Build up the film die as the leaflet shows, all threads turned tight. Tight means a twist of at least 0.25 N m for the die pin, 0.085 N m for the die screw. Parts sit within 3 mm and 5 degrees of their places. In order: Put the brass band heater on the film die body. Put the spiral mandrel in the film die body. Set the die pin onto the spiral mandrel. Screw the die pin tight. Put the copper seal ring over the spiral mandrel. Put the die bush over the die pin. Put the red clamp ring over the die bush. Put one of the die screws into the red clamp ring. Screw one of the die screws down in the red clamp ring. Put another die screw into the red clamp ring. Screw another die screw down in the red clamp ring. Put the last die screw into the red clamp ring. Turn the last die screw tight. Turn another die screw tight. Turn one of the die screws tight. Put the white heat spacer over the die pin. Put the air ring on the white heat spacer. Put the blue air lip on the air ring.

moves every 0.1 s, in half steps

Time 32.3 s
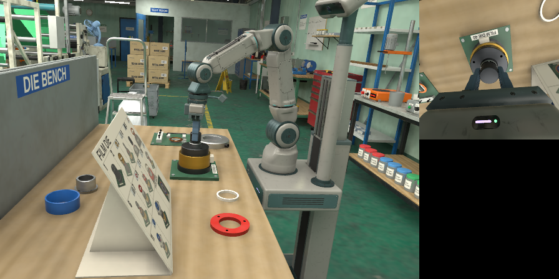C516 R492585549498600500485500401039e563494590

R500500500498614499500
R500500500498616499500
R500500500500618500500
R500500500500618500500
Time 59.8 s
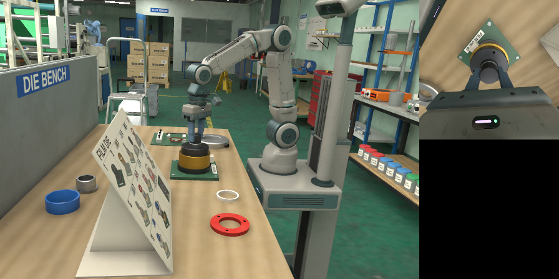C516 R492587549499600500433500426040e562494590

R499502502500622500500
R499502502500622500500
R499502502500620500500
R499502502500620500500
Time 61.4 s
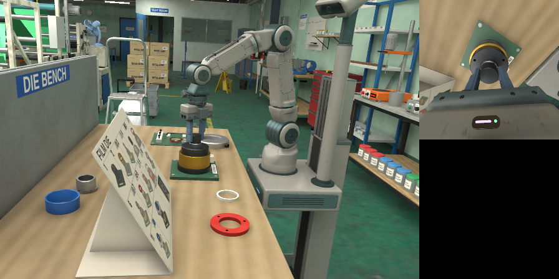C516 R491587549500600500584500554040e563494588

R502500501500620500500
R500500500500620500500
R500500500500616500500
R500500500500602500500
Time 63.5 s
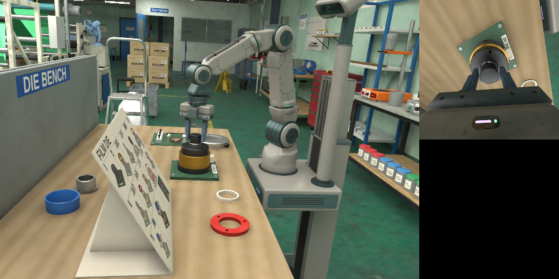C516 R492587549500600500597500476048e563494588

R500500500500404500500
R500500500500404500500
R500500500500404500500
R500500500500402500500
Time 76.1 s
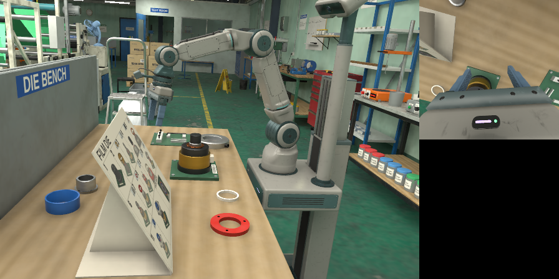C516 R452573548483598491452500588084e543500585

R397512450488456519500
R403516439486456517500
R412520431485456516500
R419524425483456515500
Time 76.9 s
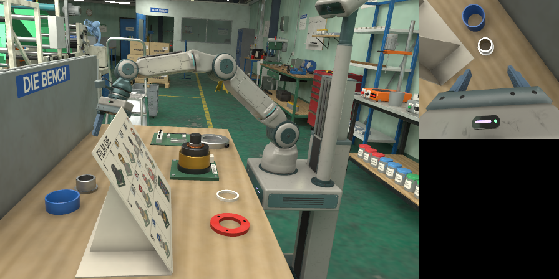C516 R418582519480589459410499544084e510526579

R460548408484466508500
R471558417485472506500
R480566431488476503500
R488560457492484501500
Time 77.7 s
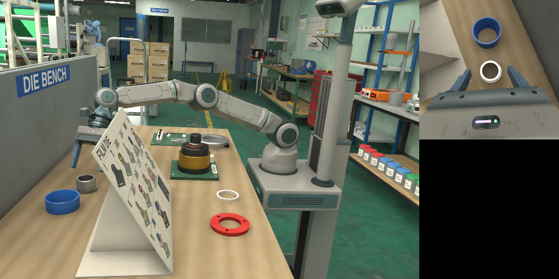C516 R411600499488583446402499520084e496551570

hold
hold
R497520498
R496542495
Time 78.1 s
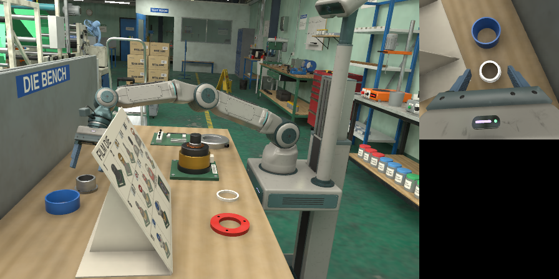C516 R410601499488583446402499520084e496552570

R498556496
R500552500
R500536503
R500518500
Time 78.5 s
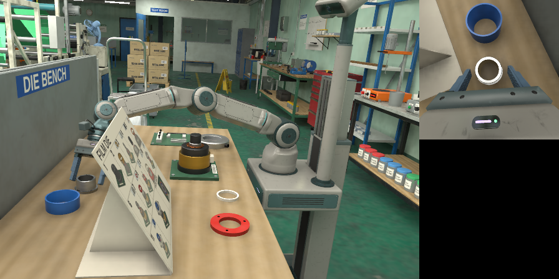C516 R410612499488583446402499520084e495555571

R500504500
R500500500
R500500500500500500460
R500500500500500500460
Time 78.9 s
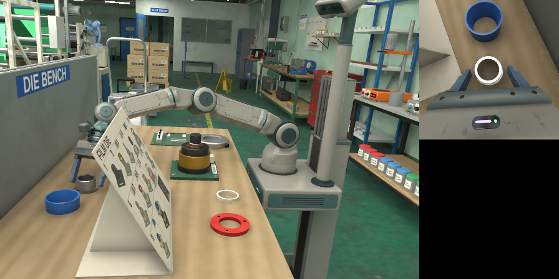C516 R410613499488583446402499520080e495555571

R500500500499500502460
R500500500499500502460
R500500500500500500490
R500500500500500500490
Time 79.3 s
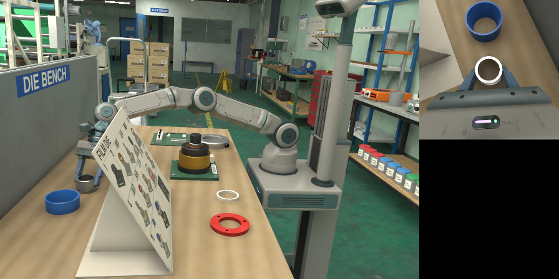C516 R410612499488583445402499520057e495555571

R500500500500500500490
hold
hold
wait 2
R499478502500502500500
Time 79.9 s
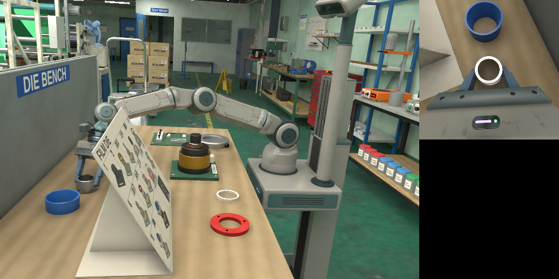C516 R410613499488583445402499520057e495555571

R502454504500504500500
R509422515499512502500
R519402528499518502500
R531396545499526502500
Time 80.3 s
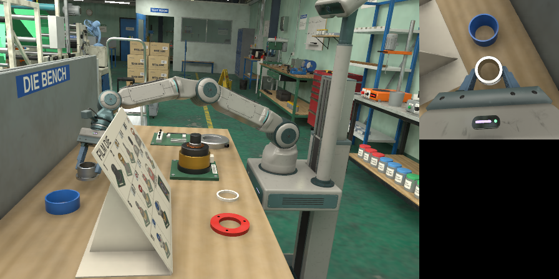C516 R412600502484583447404499527057e499544574

R544404554500530500500
R558416563498534499500
R562424566498536499500e598386531
R570434567500538500500
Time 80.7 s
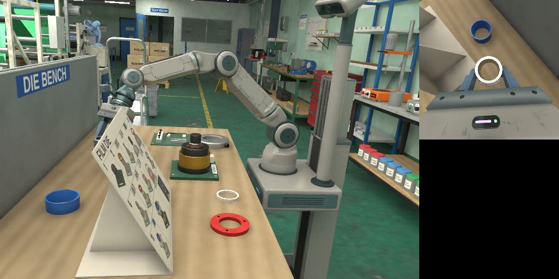C516 R422582514471582451413499550057e516518582

R575438566501540498500
R582446567501542498500
R586450565500544500500
R590456560500544500500
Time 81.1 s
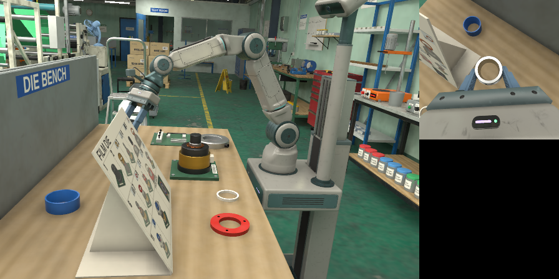C516 R438571528458582462432499574057e541501586

R594460558500544500500
R597466555501542498500
R603472550501542498500
R607478545500540500500
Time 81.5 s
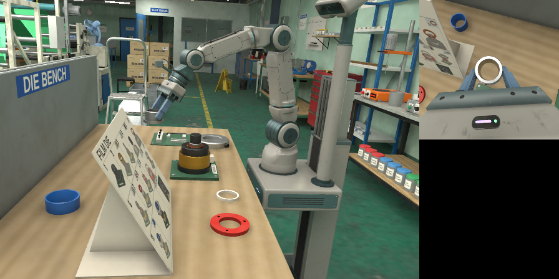C516 R458564540449583476458500591057e565493591

R609486542500538500500
R610498535500536500500
R608512528503532500500
R596532516503526500500
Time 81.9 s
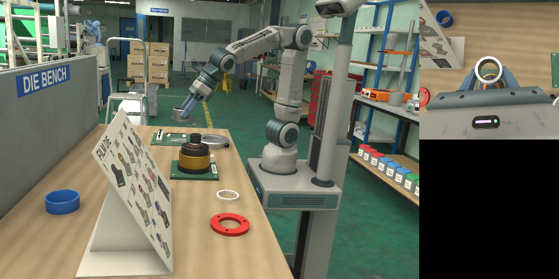C516 R481564548444582490483500599057e585492599

R577546512501522498500
R545552504500514500500
R519544502500506500500
R503526500
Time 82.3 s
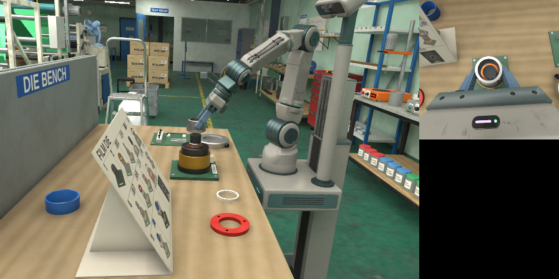C516 R492574549443582496494500600057e591492600

R500508500
hold
hold
hold
hold
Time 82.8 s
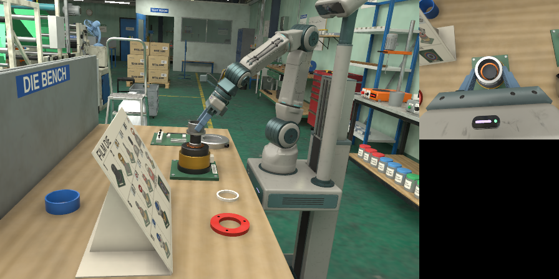C516 R492575549444583496494500600057e590492599

R500498500
R500502500500500503500
R500508500
R500516500
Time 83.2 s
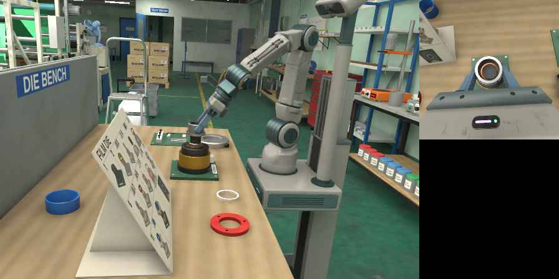C516 R492577549443582497494500600057e590492599

R500526500
R502536501
R502534501
R501526498
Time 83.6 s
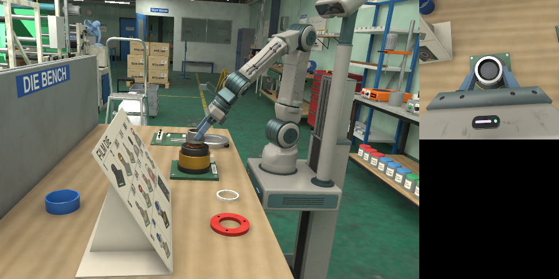C516 R492584549443582497494500600057e587492597

R501520498
R500514500
R500510500
hold
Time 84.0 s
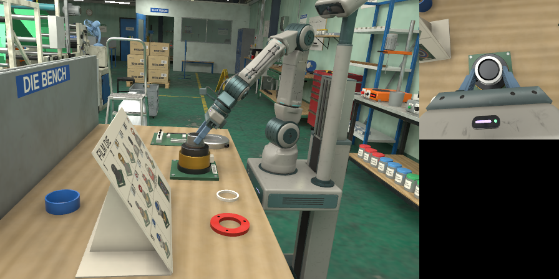C516 R492586549443582497494500600057e585492596

hold
R502500501500500500517
hold
hold
R500500500
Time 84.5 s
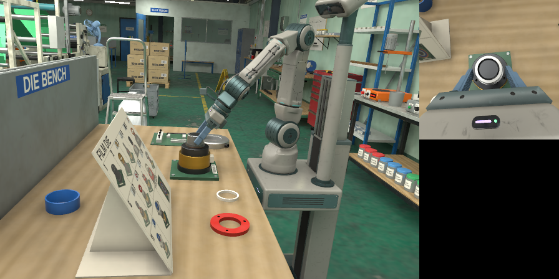C516 R492586549443582496494500600074e585492596

R500496500
R500480500
R500460500500500500536
R502448494
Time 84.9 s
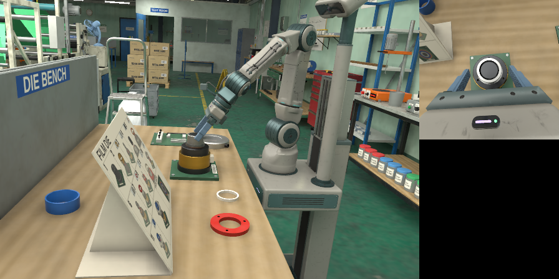C516 R492581549443582497494500600106e587492597

R505446481501500496500
R512460451501500493500
R520480422500502490500
R526498401501502486500
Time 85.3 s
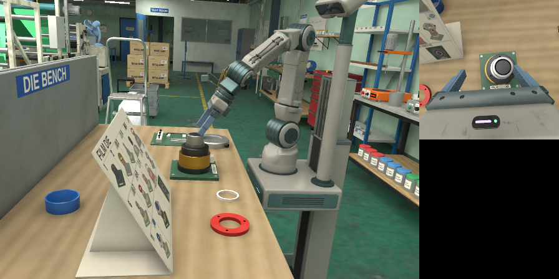C516 R495574537447585497494500600110e586492597

R528506395502500484500
R529514394501498483500
R529520394499500482500
R529524394499500479500
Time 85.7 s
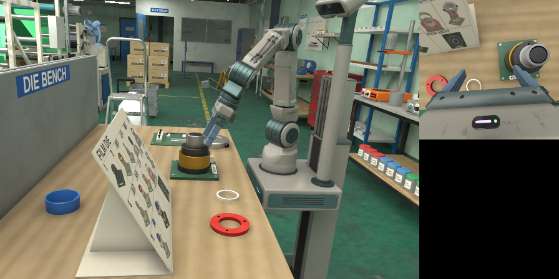C516 R501577515459591498495500600110e571493588

R528526395500500477500
R530528397502500478500
R530532397502498478500
R531534398500498477500
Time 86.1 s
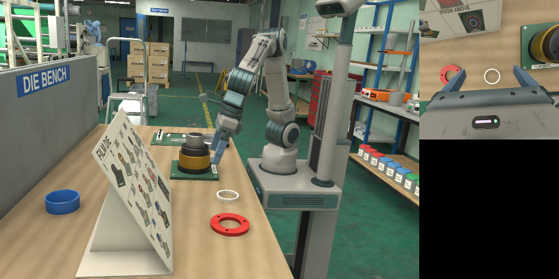C516 R508583493474597499494499600110e556498573

R530536399500500477500
R530538399500500480500
R527540400500500480500
R528544402499500482500
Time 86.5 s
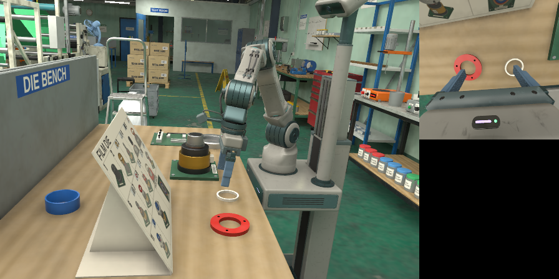C516 R514591472489599500494499600110e544509557

R526548404498500483500
R525556413498500486500
R521560428500500487500
R513554454
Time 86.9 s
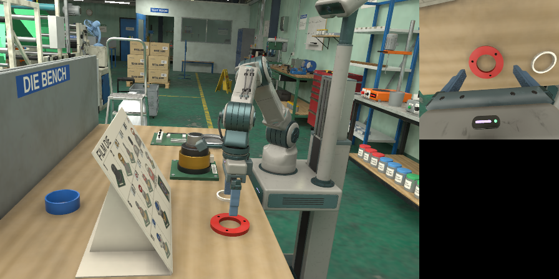C516 R519603456499600501494499600110e539523540

R506542479500500497500
R501522496
hold
hold
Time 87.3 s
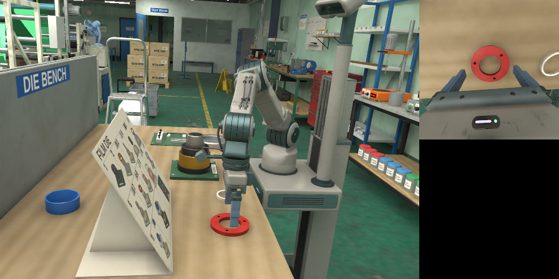C516 R519608454499600500494500600110e538527537

hold
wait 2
R499514504
R499530504
R499538504
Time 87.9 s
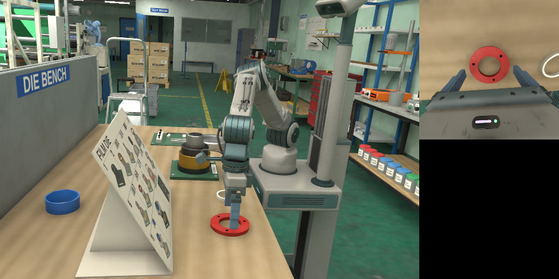C516 R519610455499600500494500600110e537527537

R499534502
R500522500
R500514500
hold
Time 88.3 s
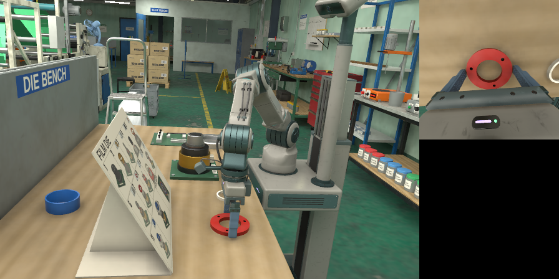C516 R519616455499600500494500600110e537529536

hold
R500500500500500500460
R500500500500500500460
R500500500500500500460
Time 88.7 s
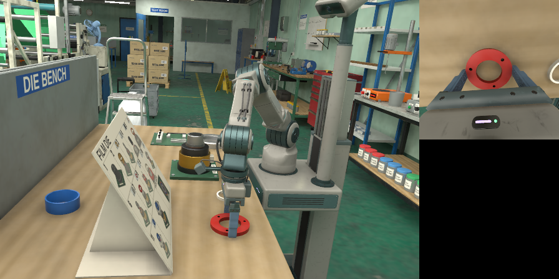C516 R519616455499600501494499600101e537529536

R500500500498500499490
R500500500498500499490
R500500500500500500490
hold
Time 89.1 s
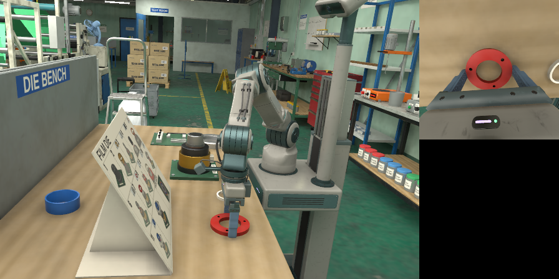C516 R519616455499600501494499600102e537529536

hold
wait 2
R500482503500498500500
R498464509
R492440527498494499500e496468535
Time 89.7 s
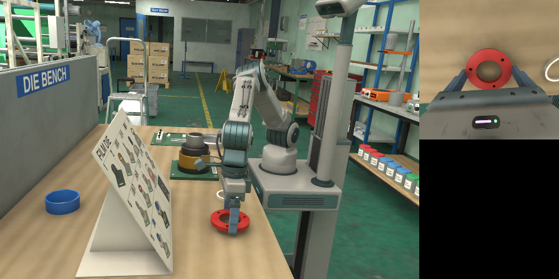C516 R519612456500600501493499600102e537528537

R486428550498488499500e495454555
R478428571500484500500e499444570
R478434584500480500500
R474440592500478500500
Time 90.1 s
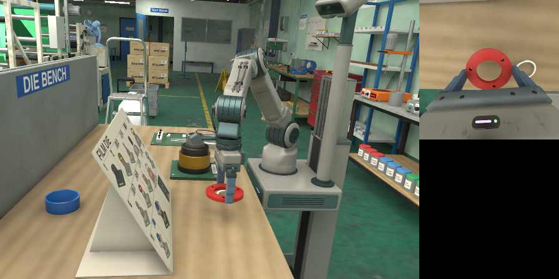C516 R514598471500600500480500598102e536517550

R473444593500476500500
R472448595502474501500
R474452596502472501500
R472454598500472500500
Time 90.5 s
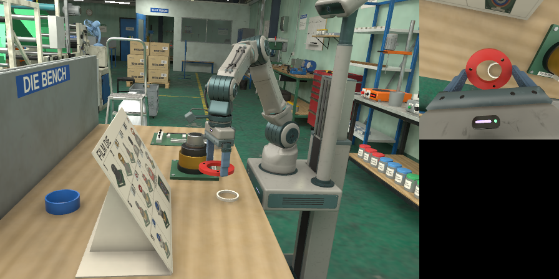C516 R508588490499600500462500592102e540507567

R472456598501472498500
R472458598501472498500
R472460598502472501500
R473462600502472501500
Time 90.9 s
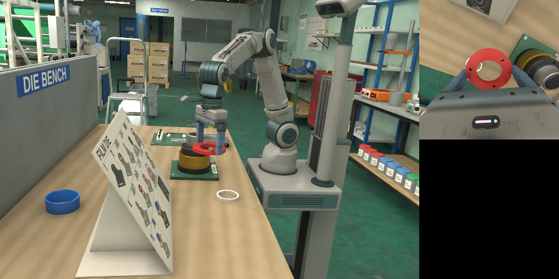C516 R503580511499600500444499583102e547499581

R473464600500472500500
R470468601500474500500
R469470602500476500500
R470476603502478501500
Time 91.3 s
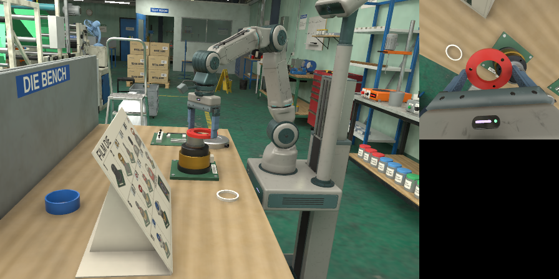C516 R496574532500600500430500571102e558495590

R473484600502480501500
R477498586500484500500
R480512568501490498500
R486524540501494498500
